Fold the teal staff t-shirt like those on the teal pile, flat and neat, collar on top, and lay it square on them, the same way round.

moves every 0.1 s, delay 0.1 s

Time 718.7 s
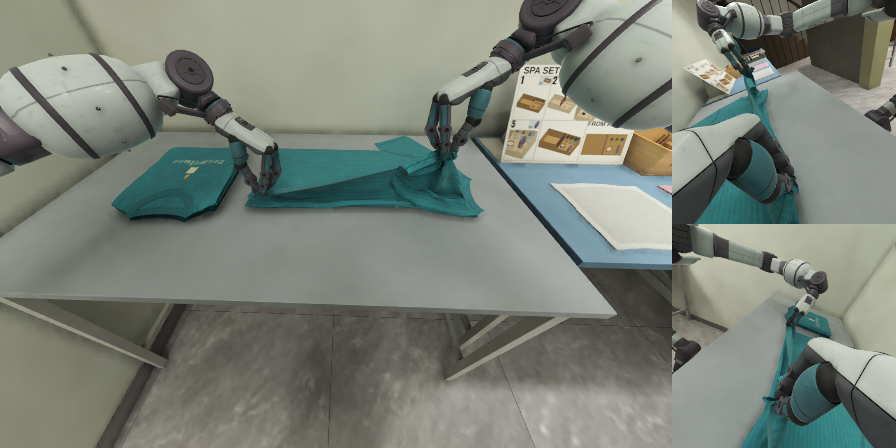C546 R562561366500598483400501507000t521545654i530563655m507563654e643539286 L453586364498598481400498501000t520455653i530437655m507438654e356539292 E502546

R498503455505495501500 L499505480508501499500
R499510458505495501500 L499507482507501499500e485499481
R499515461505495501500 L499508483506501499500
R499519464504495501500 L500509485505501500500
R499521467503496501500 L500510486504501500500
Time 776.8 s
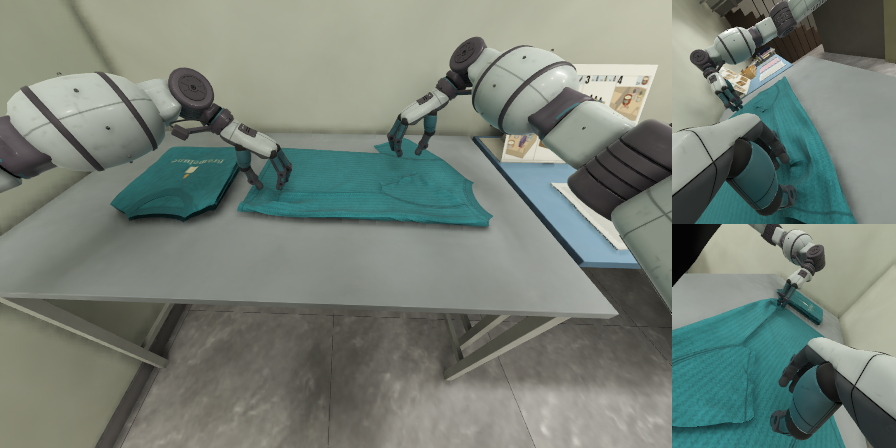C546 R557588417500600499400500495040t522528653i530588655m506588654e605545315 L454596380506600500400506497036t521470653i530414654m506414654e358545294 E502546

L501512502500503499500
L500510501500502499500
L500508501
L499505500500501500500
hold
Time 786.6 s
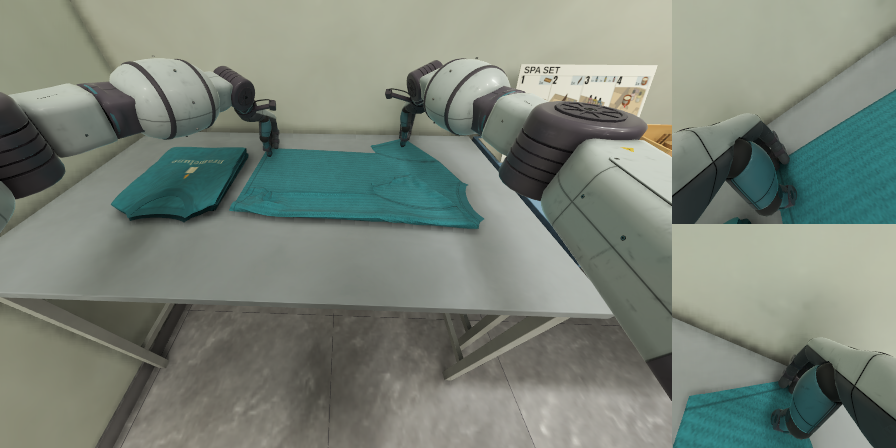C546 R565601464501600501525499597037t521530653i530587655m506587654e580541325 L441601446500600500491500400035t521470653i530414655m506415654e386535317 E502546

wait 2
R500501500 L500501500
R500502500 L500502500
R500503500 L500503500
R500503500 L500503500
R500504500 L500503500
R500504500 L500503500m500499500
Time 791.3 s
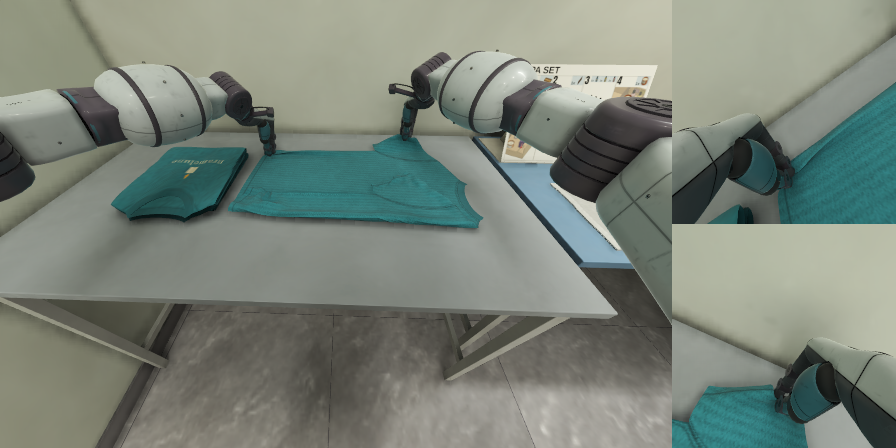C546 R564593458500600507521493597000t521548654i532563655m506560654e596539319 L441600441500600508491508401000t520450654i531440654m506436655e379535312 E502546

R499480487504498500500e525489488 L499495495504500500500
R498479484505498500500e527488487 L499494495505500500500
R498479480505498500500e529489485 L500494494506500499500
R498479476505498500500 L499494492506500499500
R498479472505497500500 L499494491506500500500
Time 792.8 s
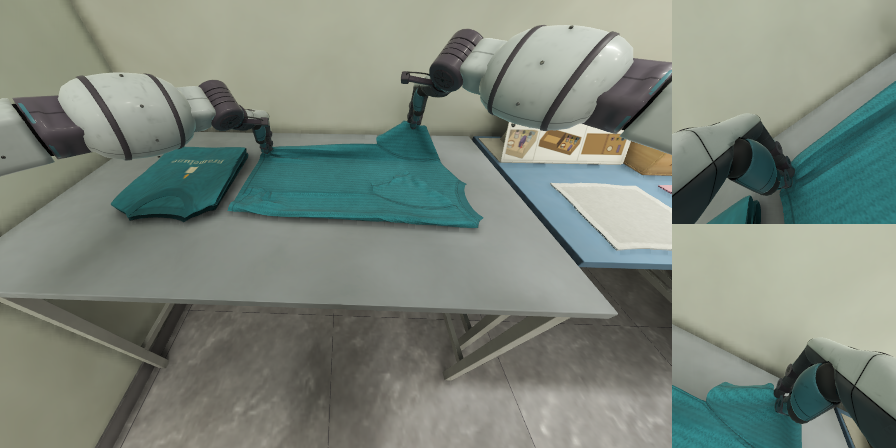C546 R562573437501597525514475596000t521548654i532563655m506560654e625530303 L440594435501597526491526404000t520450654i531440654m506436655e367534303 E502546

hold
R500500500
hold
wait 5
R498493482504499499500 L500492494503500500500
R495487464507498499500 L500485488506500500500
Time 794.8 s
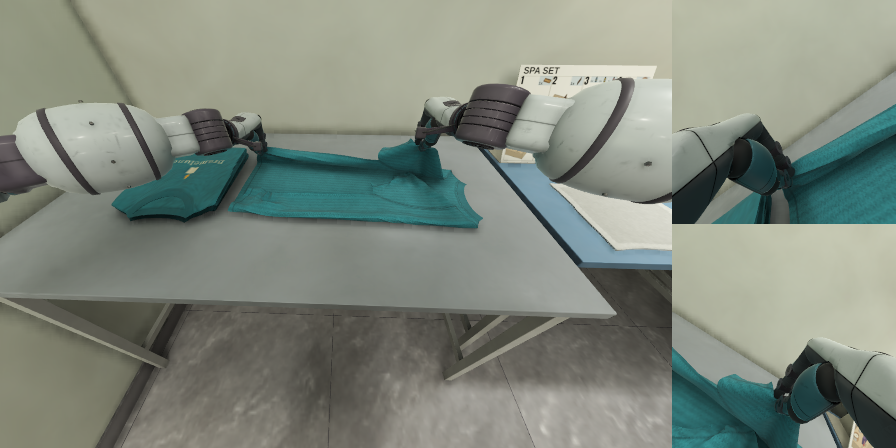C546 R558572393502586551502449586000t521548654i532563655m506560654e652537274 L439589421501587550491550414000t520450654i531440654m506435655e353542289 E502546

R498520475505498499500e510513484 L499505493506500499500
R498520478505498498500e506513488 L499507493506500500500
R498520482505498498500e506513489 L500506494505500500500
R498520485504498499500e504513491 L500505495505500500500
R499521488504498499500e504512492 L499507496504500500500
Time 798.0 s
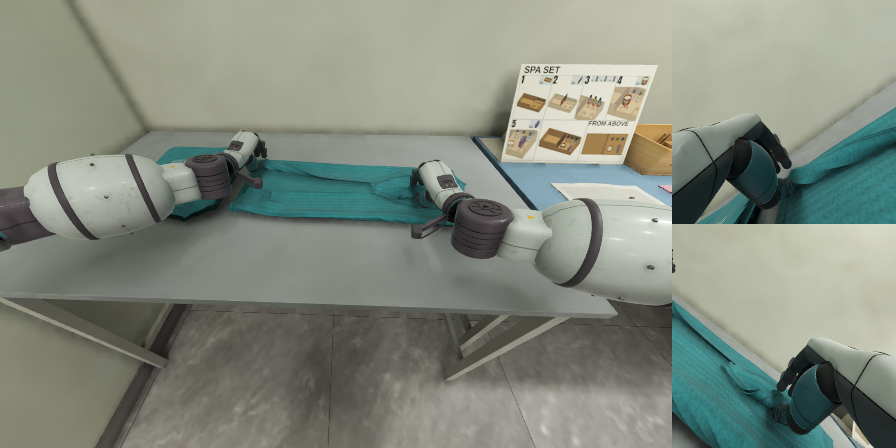C546 R556596376502575566493434575033t521530653i530585655m506583654e657551264 L438596416503575567491567426030t522467653i530418655m506416654e349554282 E502546

R500498498498499499500t500498500 L500499498498501501500
R500498498498499499500t500498500 L499499498498501501500
R500498497498498499500 L499497498497501501500
R500497497497498498500 L499498497497502502500
R500496497496497498500i500499500 L500497497496503502500e498486500
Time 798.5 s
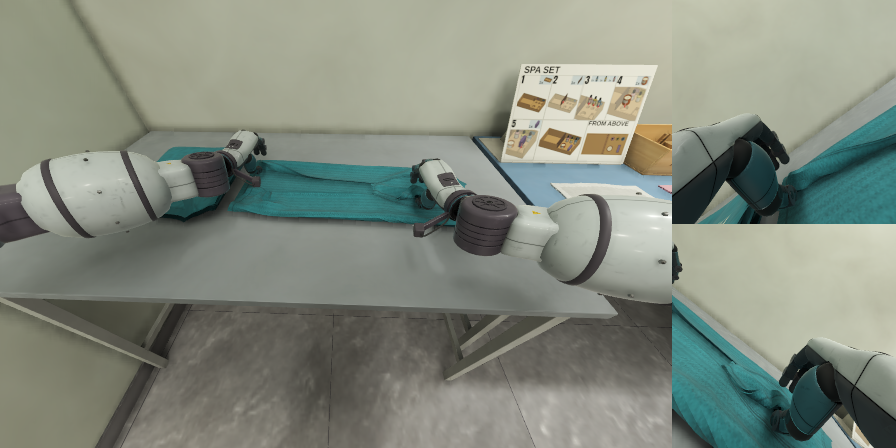C546 R556595375503577564490437577041t522528653i530589654m506589654e657549263 L438595415503577564489563424037t521471653i529414655m506414654e349551282 E502546

R500496496495496497500 L499497497495504503500
R500495496494495497500 L499495497494504503500
R500494497492494496500 L499495496493506504500
R500493498491492495500 L500494496492507505500
R500492499491490495500e503479496 L500493497491509506500
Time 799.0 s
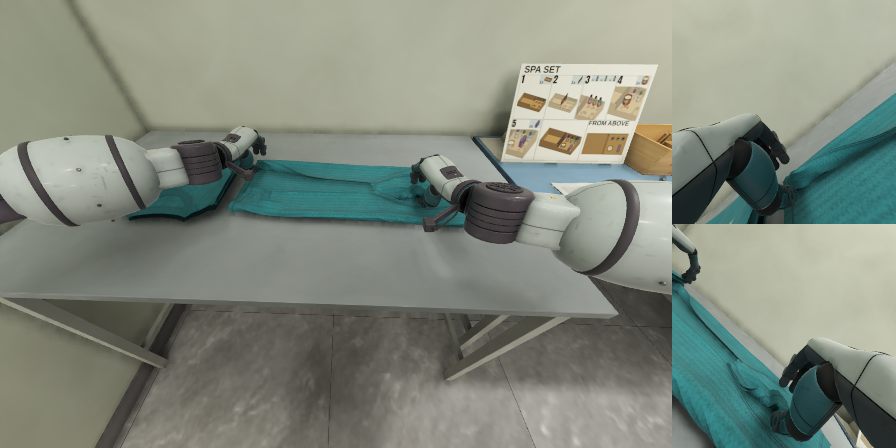C546 R556593373503583555479446582041t521527653i530588654m506589654e659543261 L438594413503583556479555419037t521471653i529414655m506414654e347543281 E502546

R501491500490489495500 L501492497490510506500
R502490502489488494500 L501490497489511506500
R501490503488486494500 L502490497489513506500
R501490505487485495500 L502490499488514506500
R501489506487485495500 L502491499488514506500
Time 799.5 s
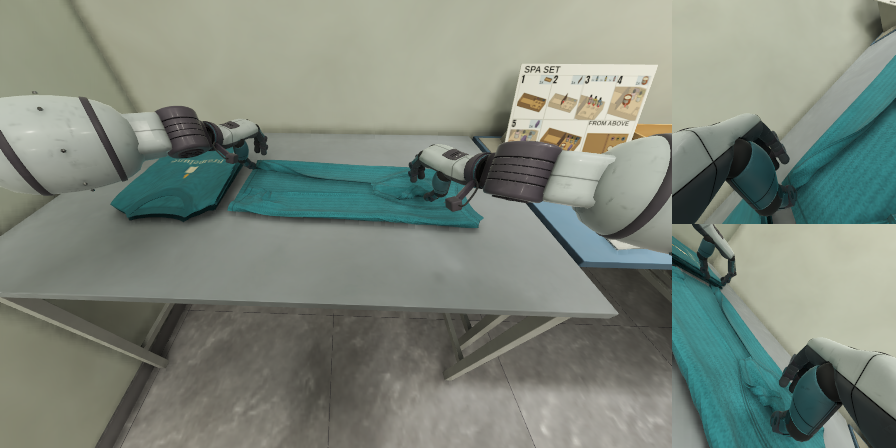C546 R556589373502591542459463583041t521527653i530588654m506589654e659534260 L438590411502591542460539417037t521471653i529414655m506414654e349531283 E502546

R502490508488485496500 L502491500488514505500
R502492509489485496500e492476512 L502492500489513504500e514472511
R502492511489485497500e490479514 L503492502490513504500e509484506
R502492512490486498500e489484516 L503492502490513503500e513494514
R502494512490487498500 L503496502489513503500e513503516
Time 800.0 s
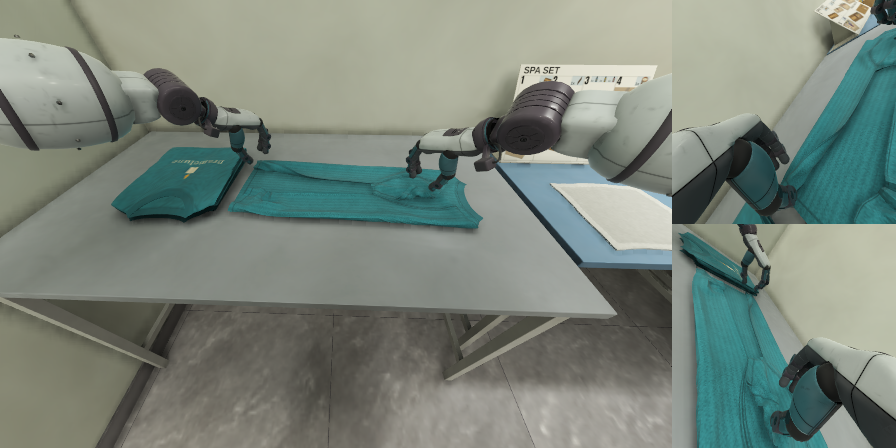C546 R557585376502597523435483574041t521527653i530588654m506589654e655522266 L439586410501597524438519424037t521471653i529413655m506414654e354516288 E502546

R501493513491487499500t500501500 L504493503491513502500e513504516
R501496512491487499500 L505496502491513502500e514507517
R502496513491488499500 L504495502492512501500e514507517
R502494514492488500500 L504494503492512501500e515504516
R501496512493489500500 L502497502492510501500
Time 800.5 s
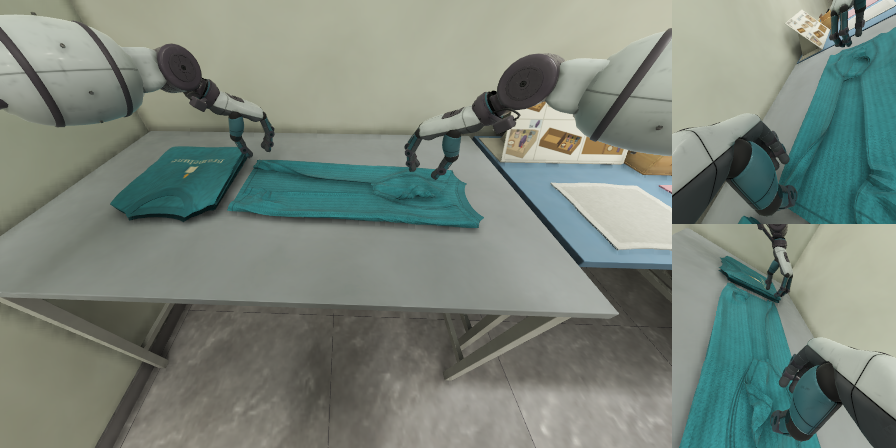C546 R558582382501600506418497558040t522528653i530588654m506589654e648521277 L441583410501600506420504440037t521471653i529413655m506414654e362519297 E502546

R500497508496493500500 L503497502495507500500
hold
hold
R500498499500500500500
hold
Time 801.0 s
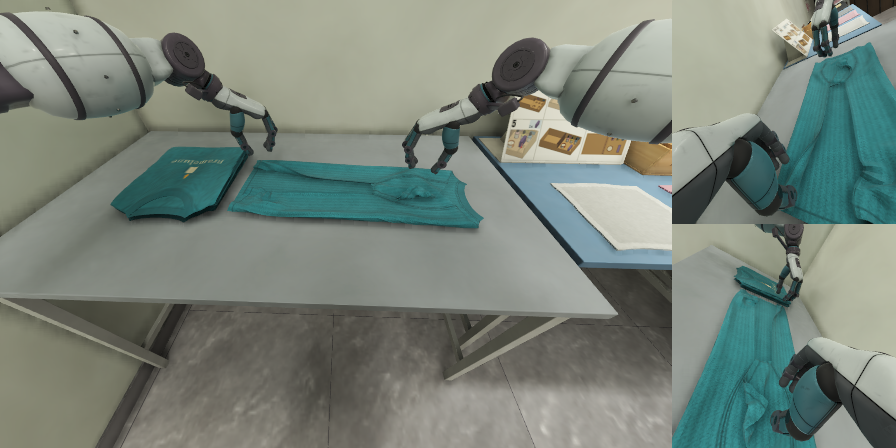C546 R558581385500600501414500551040t522528653i530588654m506589654e645522281 L442582411501600500415501447037t521471653i529413655m506414654e365520300 E502546

hold
R500501500
hold
R500500501t500502500i500498500m500497500 L499500502t500497500i500505500m500503500
R500501504500498500500t500506500i500495500m500493500 L500500506500502500500t500495500i500506500m500505500
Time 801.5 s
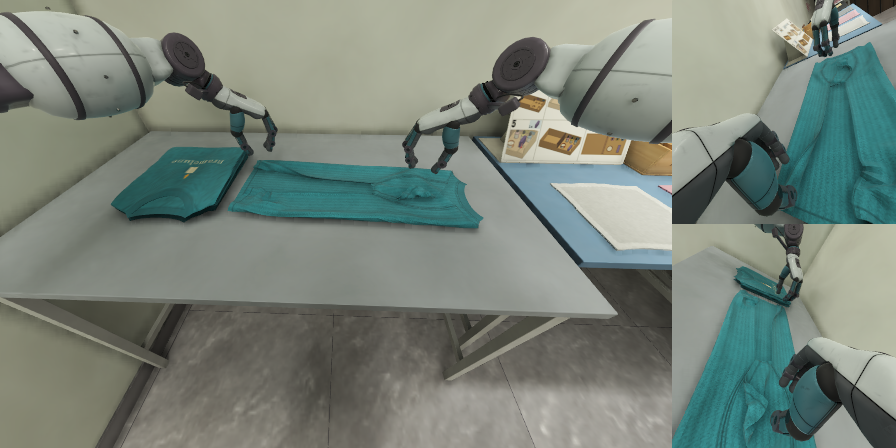C546 R558581385500600500414500550040t522528653i530588654m506589654e645522281 L442582411501600500415501447036t521470653i529414655m506414654e365520300 E502546

R500502507500496500500t500509500i500491500m500491500 L500501511500504500500m500505500
R500504510500496500500t500508500i500495500m500495500 L500503516500505500500t500499500i500502499m500501500
R499505511500495500500t500503500i500496500m500495500 L500505519500506501500t500494499i500505499m500502500
R499506512500493500500t500502500i500497500 L500505521500508501500t500499500i501500500m500501500
R499508513500491500500i500499500m500499500 L500507522500509501500t500497499i500502499m500502499e526508521
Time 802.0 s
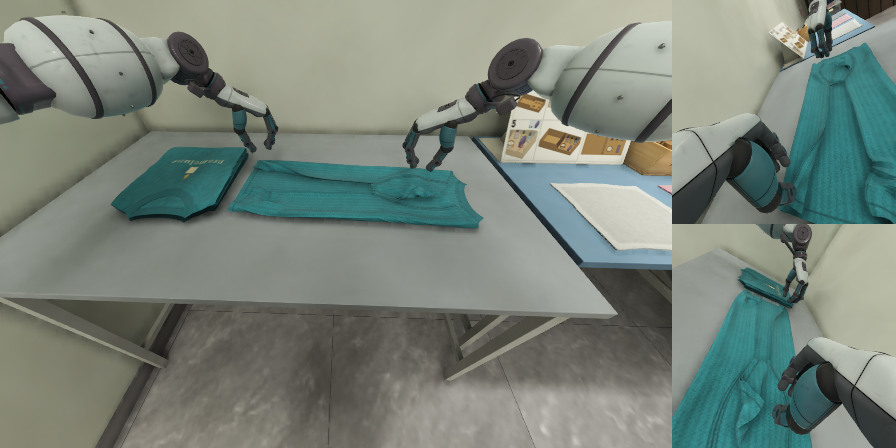C546 R558583389500600500410500544022t522537653i530579654m506579654e642524286 L442583418500600500411500454023t522464653i529422654m506419654e373524307 E502546

R500512513500490500500t500507498i500495499m500498499e487507516 L500509522500510500500t500501501i500498500m500499500e528510521
R499514512500489500500t499501500i500499500m500499500 L500512519500511500500e528513520
R499515510500489500500t500503500i500498500m500498500 L499515516500511500500i500498501m500499501e528514519
R499516506500490500500t500497501i500501501m500500501 L500516511500511501500
R500516504500491500500t500498501 L501515507500510501500
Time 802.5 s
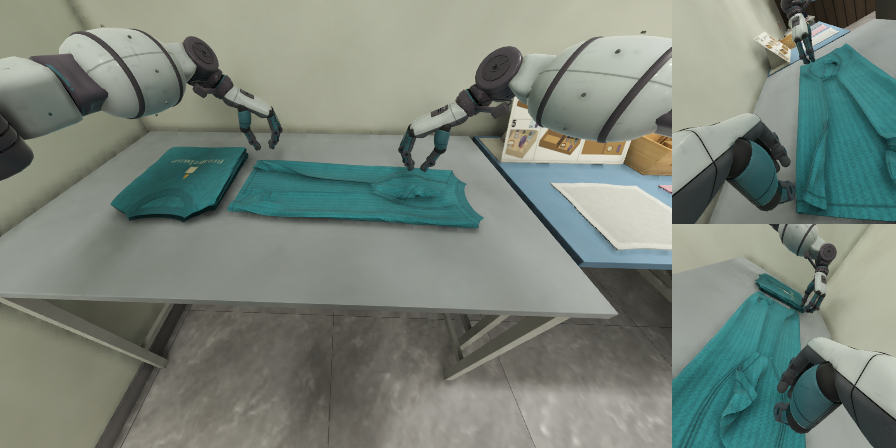C546 R558589395500600500404500527015t522541653i529576654m506576654e636529293 L442589427501600500404501472025t522464653i530420655m506419655e387530317 E502546

R500515502500492500500m500501500 L500514504500509501500
R499513500500494500500 L500512502500507500500
R500511499500495499500 L500511500500505500500
R500509499500496499500 L500509499500504500500
R500506496500497500500 L500506497500503501500
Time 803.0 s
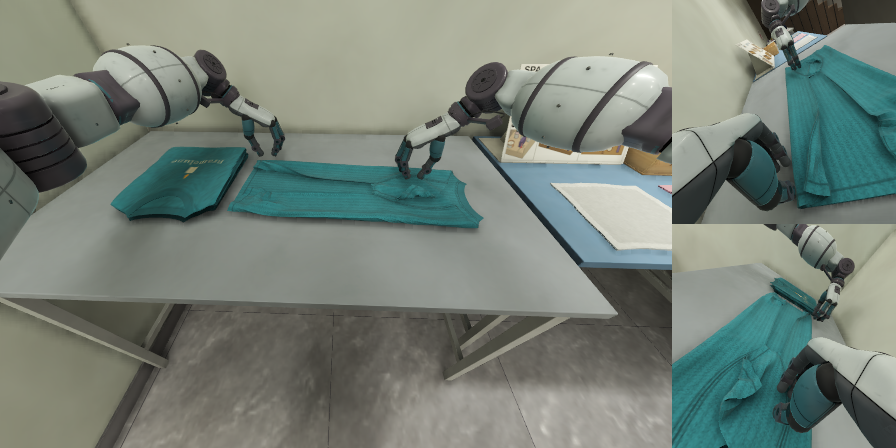C546 R558596395500600500401500515018t521538654i529577655m506577654e633533296 L442596429500600500401500484025t522464653i530419655m506419655e393535320 E502546

R499503491 L500504492
R499501487e508496492 L499501488
R498499485 L499500487
R499500484 L498500487
R499501484 L500501487
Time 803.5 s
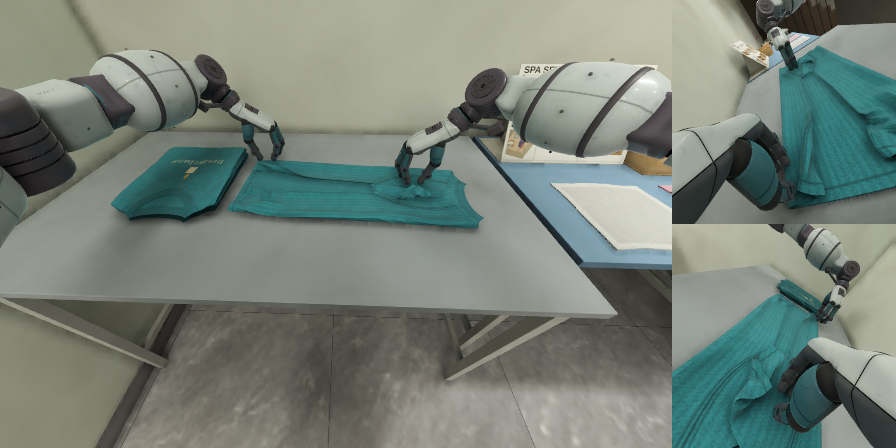C546 R557597390500600500401500513018t521538654i529577655m506577654e637533292 L442597424499600500401499487025t522464653i530419655m506419655e387535317 E502546

R500501485 L500500487e483496489
R499499485 L500500486e485495491
R499499484 L499499486e485496490
R499499484 L499500486e486499491
R499501484 L499502487e487499491
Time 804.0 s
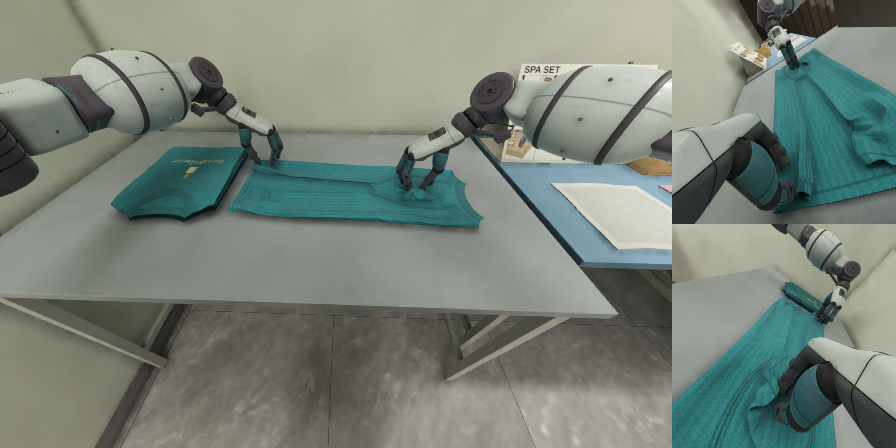C546 R557597383500600500401500513018t521538654i529577655m506577654e641532288 L441597418499600500401499486025t522464653i530419655m506419655e380533313 E502546

R500501485 L500502488e488499491
R500501485 L500501487e488498491
R499501484 L500500487e489499492
R499500484 L499500487e488498490
R499500485 L499500487
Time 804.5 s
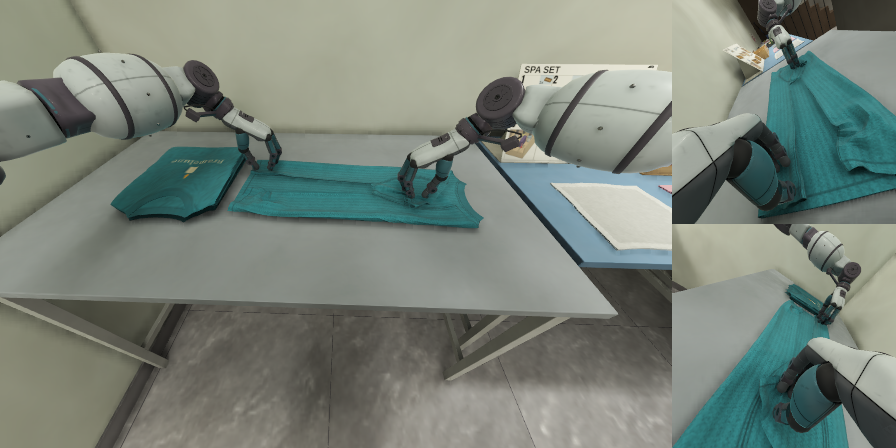C546 R556597375500600501401500513018t521538654i529577655m506577654e645532283 L441598411499600500401499486025t522464653i530419655m506419655e374532308 E502546

R499500485 L500500487
R500501485 L499500487
R500500484e507496490 L500500487
R499499484499500500500 L499499487
R499496486 L499496488
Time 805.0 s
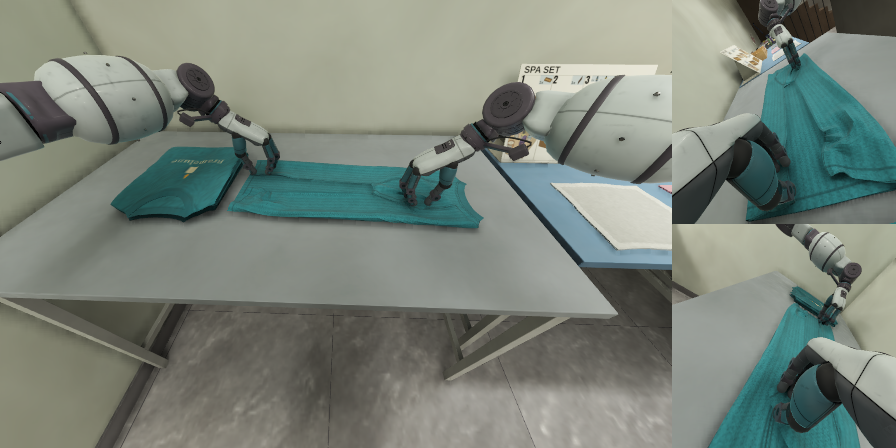C546 R556597366500600500401500513018t521538654i529577655m506577654e650531276 L441598404499600500401499486025t522464653i530419655m506419655e367532303 E502546

R499492488 L500492489
R501486492 L501486491
R503480494 L504481494e497490496
R507476498 L507476499e502486500
R510472503 L510472503e506487504
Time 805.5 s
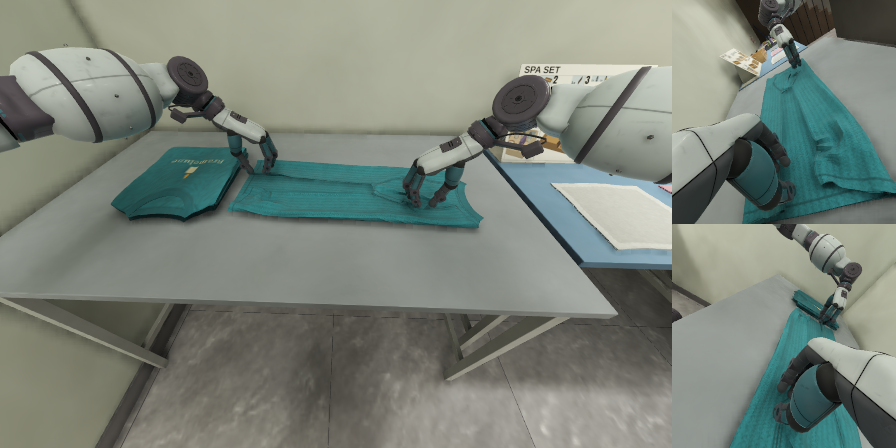C546 R557591361500600500401500513018t521538654i529577655m506577654e652529273 L442591399499600500401499486025t522464653i530419655m506419655e365528300 E502546

R510477504 L509477504e507489505
R505488503 L506488503
L501497501
hold
hold
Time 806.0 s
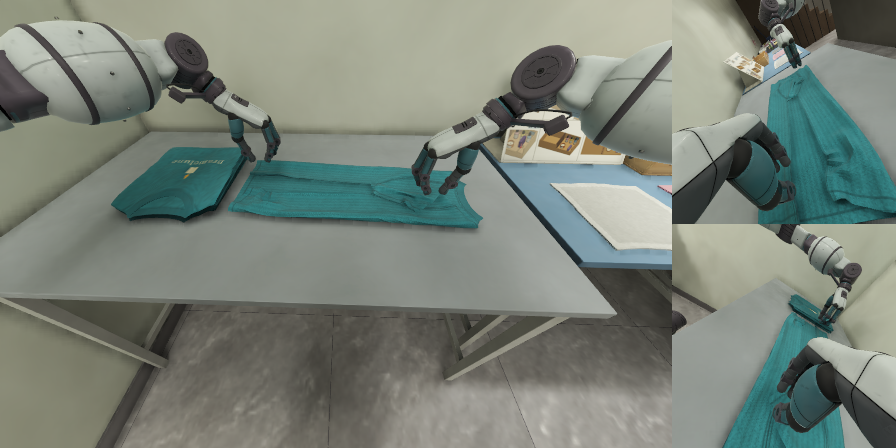C546 R560584362500600500401500513018t521538654i529577655m506577654e652527272 L444584401499600500401499486025t522464653i530419655m506419655e366525302 E502546

R500500500
B501500499
B510501490
B525503475
B540505461
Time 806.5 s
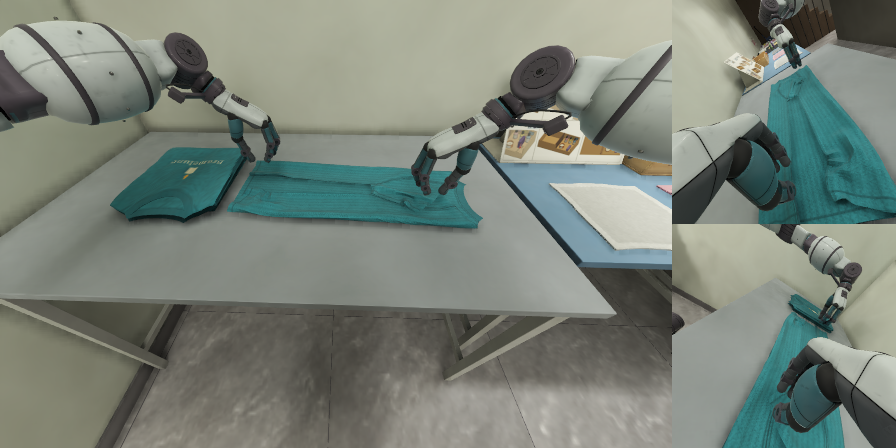C546 R560583363500600500401500513018t521538654i529577655m506577654e653527274 L444583401500600500401500486025t522464654i530420655m506419655e368525306 E502546

B546505456
B541505461
L500500500500500500500 B526503474
hold
hold
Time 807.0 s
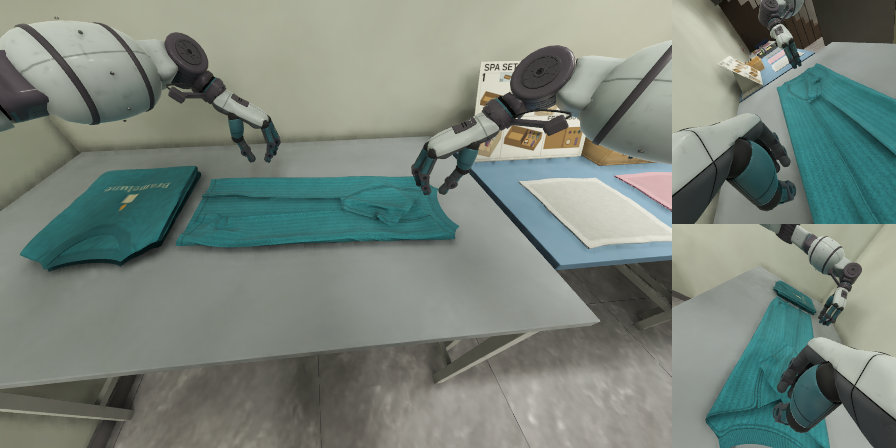C546 R560584362500600499401500513018t521538654i529577655m506577654e652527270 L444585400499600499401499487025t522464653i530419655m506419655e366524300 E502546

hold
hold
hold
hold
hold
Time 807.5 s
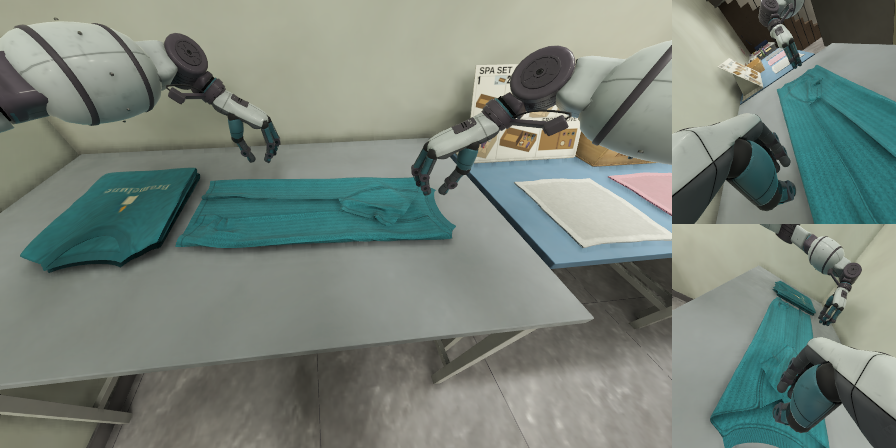C546 R560584362500600500401500513018t521538654i529577655m506577654e652527272 L444584400499600500401499486025t522464653i530420655m506419655e366525301 E502546

hold
L500499499
hold
Ri500501500m500501500 L501501501t500501500i500499500
R500500498t500496500i500505500m500504500 L509499500t500504500i500496500m500496500
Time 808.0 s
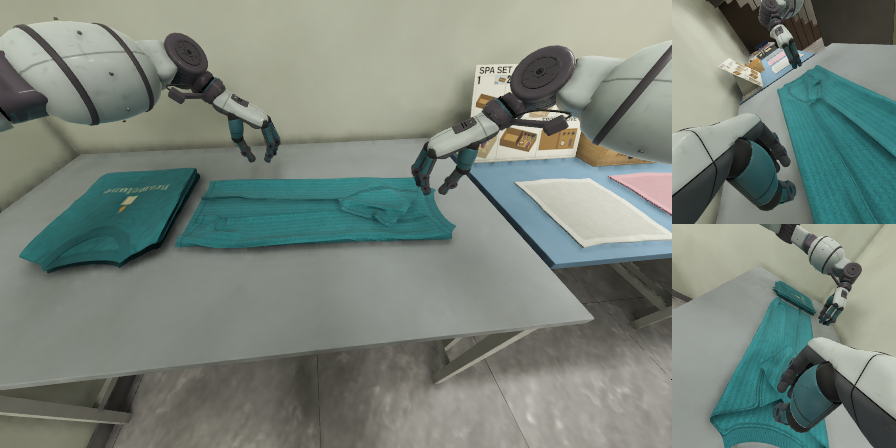C546 R560584362500600500401500513018t521538654i529577655m506577654e652527272 L444584400500600500401500486025t522464653i530419655m506419655e366525302 E502546

R501500496t500493500i500508500m500508500 L519497500t500506500i500494500m500494500
R501500495500499500500t500492500i500508500m500508500 L527497499
R501500495 L530497500500501500500e512496509
R501500495500499500500 L531497500e514495511
R501500494500499500500 L533496500e515493511
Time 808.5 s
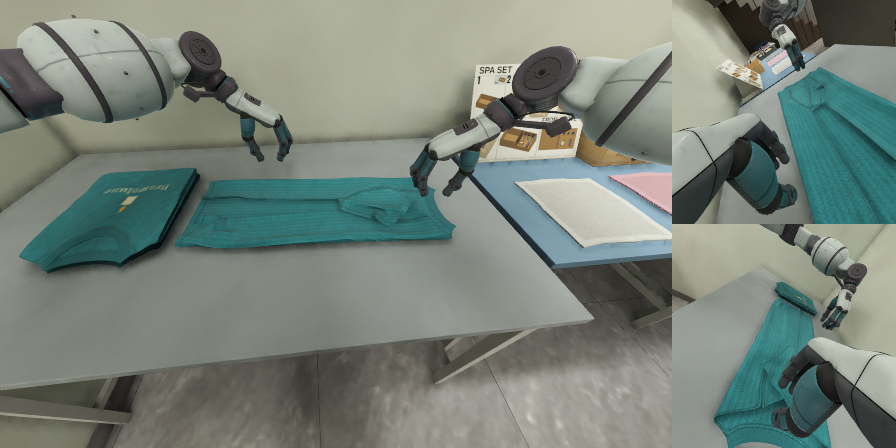C546 R560584360500600500401500512036t521530654i530586655m506586654e653527271 L456583400500600500401500487037t521470654i530413655m506413655e372524306 E502546

R502501493500499500500 L537497499e516495511
R502501493500498500500 L541496499500501500500e519496513
R501501492 L545496499e522494514
R501502491500498500500 L547499499500501500500e525496516
R501500492 L550496500e527495516
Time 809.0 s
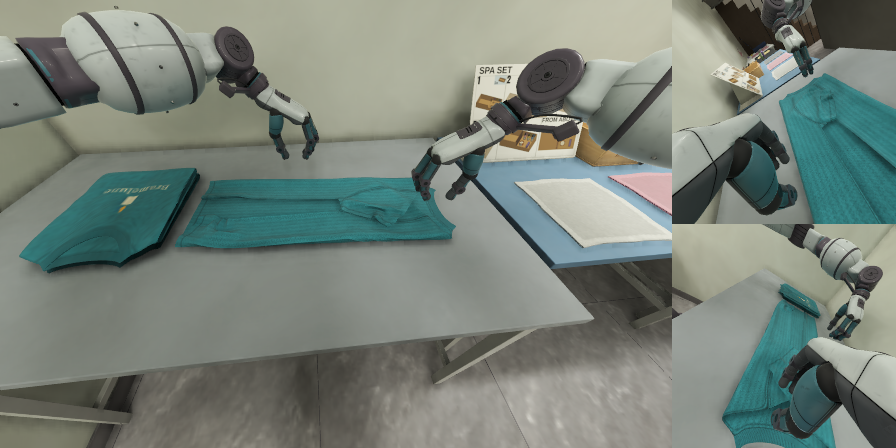C546 R561584356500600500400500510036t521530654i530586655m506587654e655528268 L476581400499600499401499488037t521470654i530413655m506413655e382521313 E502546

R502502491500498500500 L552498499e530496517
R502502490499498500500 L554499499500501500500e532496516
R502502491499498500500 L555500499e535498517
R501503491500498500500 L554501499500502499500e536498516
R501504491500498501500 L553502499e537497515
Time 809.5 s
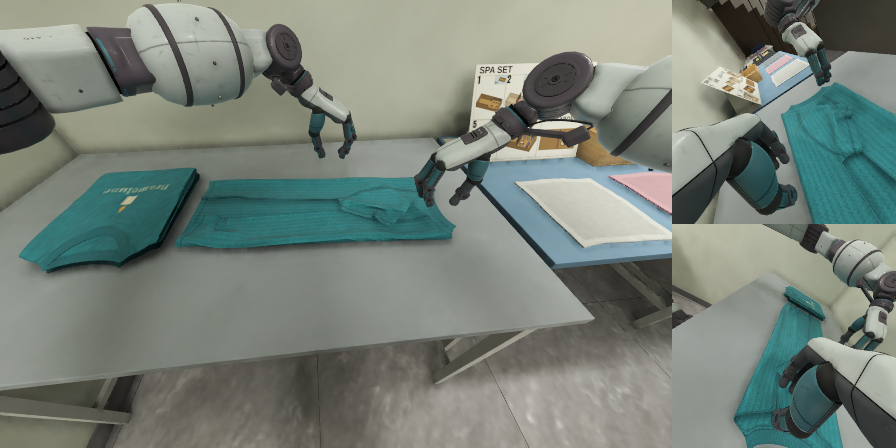C546 R561585352501600500400501507036t521530654i530586655m506587654e656528266 L501580399499600499401499490037t521470654i530413655m506413655e396519320 E502546

R501503491500497501500 L552503499501501499500
R501504491 L550504499501501500500
R501503493500498500500 L547504499e536501511
R501505493500498500500 L543506499500501500500e535501509
R500504494500498500500 L539506498e530504507
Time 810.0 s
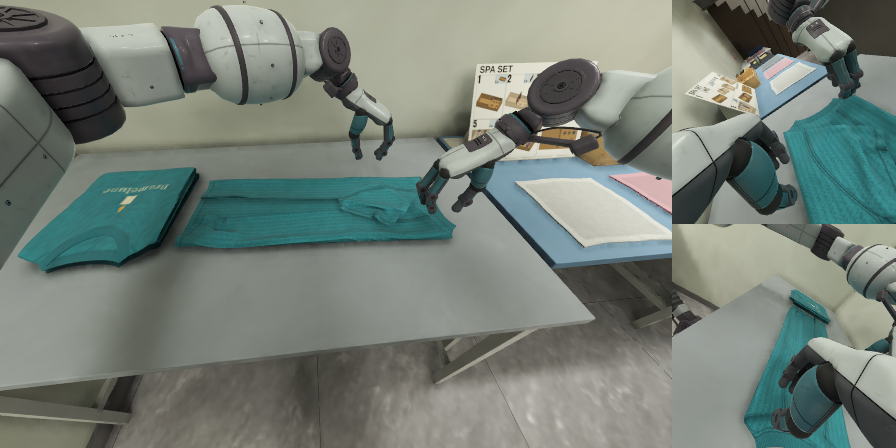C546 R562587348500600500400500502036t521530654i530586655m506587654e658529263 L529582398499600499400499492037t521470654i530413655m506413655e419519328 E502546

R500505494500498500500 L536507499501501499500e527506506
R500504496500498500500 L532508499501501499500e525504505
R500504496500498500500 L528508499e523505504
R500504496500498500500 L524508499500501500500e521505503
R500503497 L522507499e520505503
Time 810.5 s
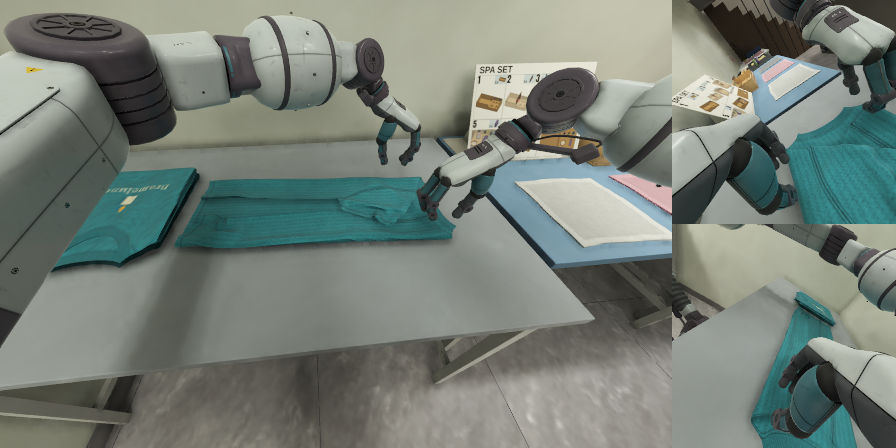C546 R562589345500600500400500499036t521530654i530586655m506587654e658530262 L546586398500600499400500494037t521470654i530413655m506413655e432522331 E502546

R500503498500499500500 L519508499e517503502
R500503498500499500500 L516507499
R500503498 L514505500501501500500
R500503498500499500500 L512506500
R500502499 L511506499
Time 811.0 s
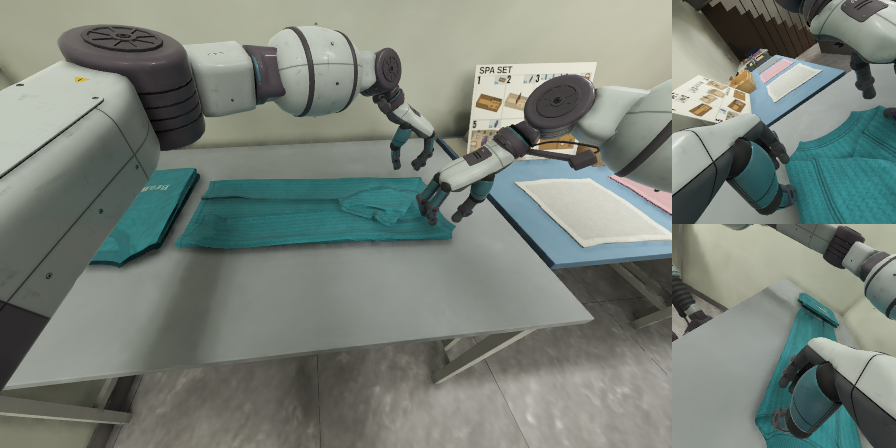C546 R562591344500600500400500497036t521530654i530586655m506587654e658531262 L555590398500600500400500495037t521470654i530413655m506413655e440524332 E502546

R500502499500499500500 L510506499
L506503500
hold
hold
hold
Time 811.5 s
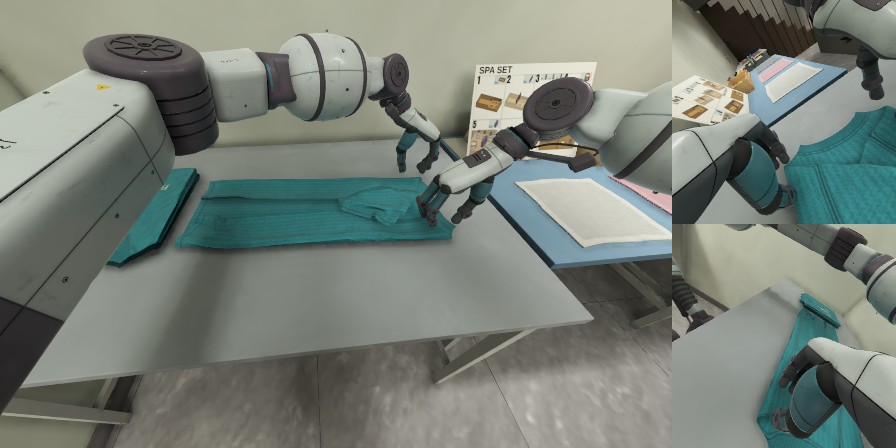C546 R562591343500600500400500496036t521530654i530586655m506587654e658531262 L558592397500600500400500495037t521470654i530413655m506413655e442526332 E502546

R500502500t500498500i500501500m500501500 L500501500t500501500i500499500m500499500
R500504500 L500503499
R500506500t500499500 L501505499
R499506500 L501507499
R499508500 L501509498
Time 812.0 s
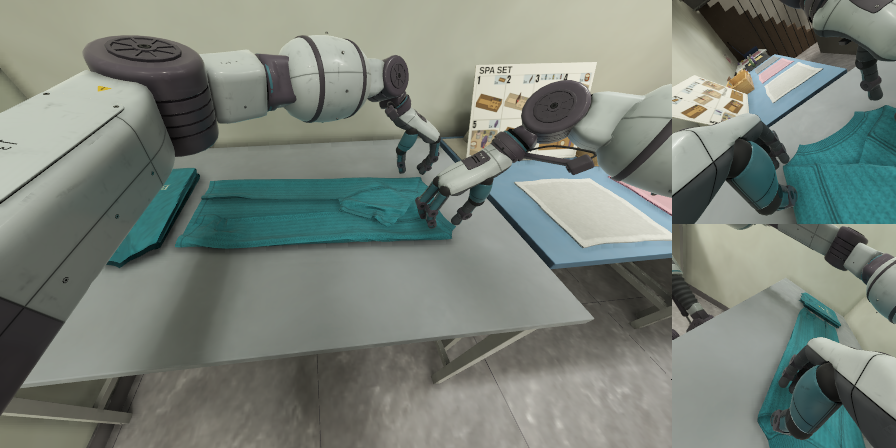C546 R562593344500600500400500496039t521528653i530587655m506587654e658532262 L558593397500600500400500495039t521471653i530413655m506412655e442527332 E502546

R500510501 L501510498
R500511501 L500510498500501499500
R500510501 L501510498e499503500
R500509500 L501510498e500502500
R500508500 L501507498
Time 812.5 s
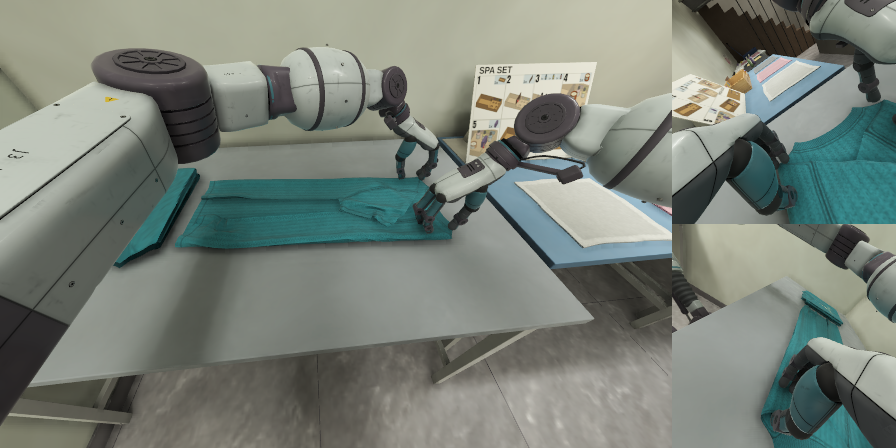C546 R562598344500600500400500496039t521528653i530587655m506588654e658534262 L559598396501600500400501496039t521471653i530412655m506412655e442529332 E502546

R500506500 L500506498
R500504500 L500504499
R500502500
R500501500 L500501500
hold
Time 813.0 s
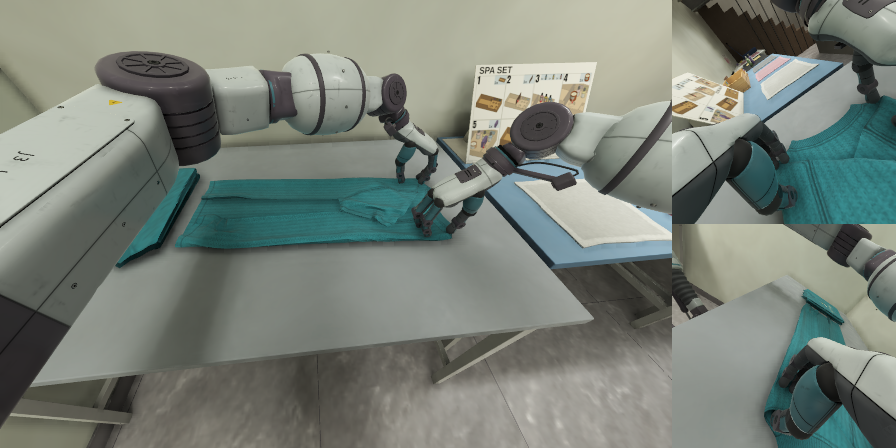C546 R562600344500600500400500496039t521528653i530587655m506587654e658535263 L559600395501600500400501496039t521471653i530412655m506412655e442530332 E502546

hold
R500501500 L500501500
R500502500i501501500 L500502500
R500503500 L500503500
R500503500
R500503500 L500503500
